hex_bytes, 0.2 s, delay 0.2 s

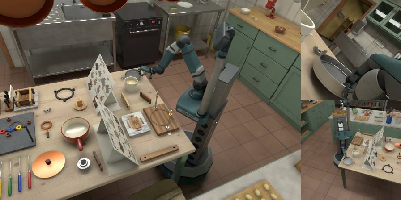R 6 1155 1583, -35 90 27, -71 -44 55, 1, tips 13 38 124, 21 49 124, 4 59 125. Base. Camera 1201, 6 68 73, 100 -8 0

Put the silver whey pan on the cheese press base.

805836785800800800FFF80782B7EB7F57D07E97FF7EB7F4800800800
